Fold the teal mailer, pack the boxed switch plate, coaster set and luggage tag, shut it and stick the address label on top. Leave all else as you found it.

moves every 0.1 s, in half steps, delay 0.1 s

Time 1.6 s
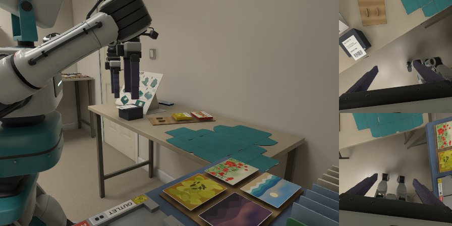C515 R468534448500600500533500406128e478479375 L431553545500600500533500406128e356491549

hold
R500496500 L500496500
R500482500e500482500 L500482500e500482500
R500466500e500464500 L500466500e500466500
R500454500e500456500 L500454500e500456500
R500448500e498454500 L500448500e500452498
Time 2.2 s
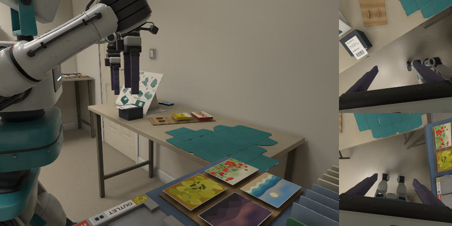C515 R468527448500600500533500406128e478473375 L431546545500600500533500406128e356484549

R500450500e498454500 L500450500e500454498
R500456500e500458500 L500456500e500458500
R500462500e500460500 L500462500e500460500
R500464500e500462500 L500464500e500460500
R500466500e502462500 L500464500e500462500
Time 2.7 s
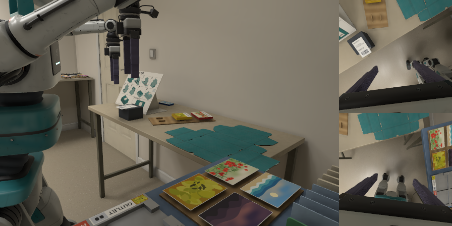C515 R468515449500600500533500406128e478461375 L431534545500600500533500406128e356473549

R500472500e504466499 L500472500e500466502
Re504482499
hold
hold
hold
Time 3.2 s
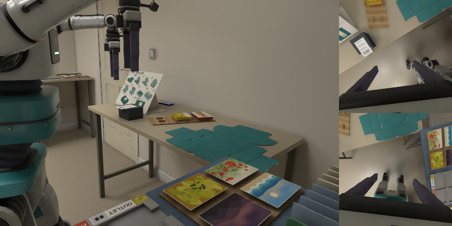C515 R468512449500600500533500406128e478457375 L431531545500600500533500406128e356468549

hold
L500498500
B506500503
B517500509
B530500515
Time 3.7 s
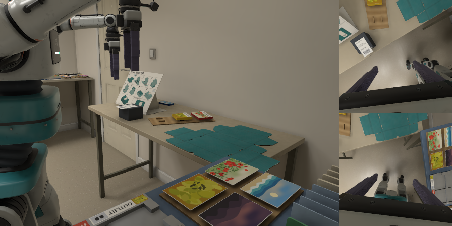C515 R469511450500600500534500406128e482456377 L432530546501600500534500406128e357468550

B541501520
B551501524
R500500502 B558502528
L500500502 B562502531
B563502532
